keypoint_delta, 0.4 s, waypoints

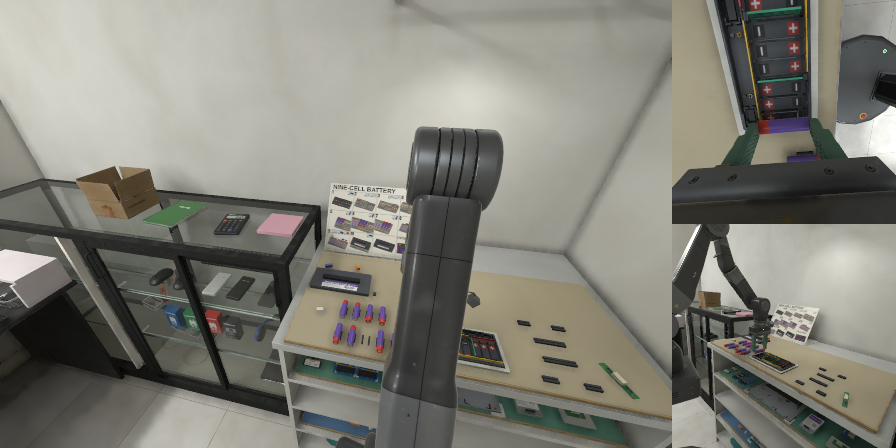R 258 638 501, 0 100 -1, -21 -1 -98, 64. Base. Camera 1552, 0 50 87, 100 0 0

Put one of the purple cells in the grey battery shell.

R500511500497500489501501510 B500500500
